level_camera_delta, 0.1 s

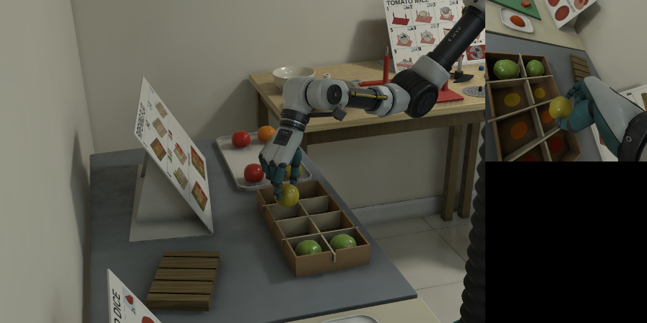R 67 648 1246, 0 100 0, -57 0 -82, 28, tips 15 16 124, 15 74 125, 6 45 63, -10 43 56, -22 42 51. Base. Camera 749, -2 42 91, 100 5 0

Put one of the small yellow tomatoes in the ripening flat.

R513500452500497500485t500511498i501489498m500500500r500500500l500500500 B500500500
